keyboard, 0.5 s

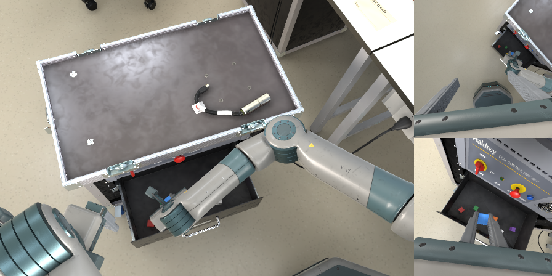R -92 1192 289, -16 91 39, 76 -14 64, 24. L -176 686 54, 0 100 0, 33 0 94, 128. Camera 1485, 2 92 39, 100 -2 0

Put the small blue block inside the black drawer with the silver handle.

R> d4 f113 w33 k5 e11 j1 x24
